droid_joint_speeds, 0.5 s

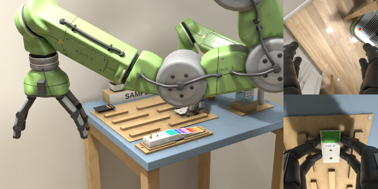R joints 0 -36 69 74 129 136 -27, 405 -197 861, 0 0 -100, -91 41 0, 38, tips 18 -27 147, 18 27 147, -18 27 147, -18 -27 146. L joints 26 -24 89 54 115 159 121, 442 350 987, 6 -6 -100, -83 -56 -2, 126, tips 18 74 147, 18 -74 147, -18 -74 147, -18 74 147. Torso joints 729. Base. Camera -223 914 1368, 56 -76 -34, -81 -58 -3

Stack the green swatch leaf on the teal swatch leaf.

[-0.19, -0.13, 0.30, 0.00, -0.25, 0.33, -0.05, 0.82, 0.000, 0.000, 0.000, 0.000, -0.003, -0.001, 0.000, -0.003, -0.002, 0.000, 0.000, 0.000, 0.00, 0.00, 0.00, 0.00, 0.00, 0.00, 0.00, 0.00, 0.000, 0.000, 0.000, 0.000, 0.000, 0.000, 0.000, 0.000, 0.000, 0.000, 0.000, 0.000, 0.000, 0.000, 0.000, 0.000]
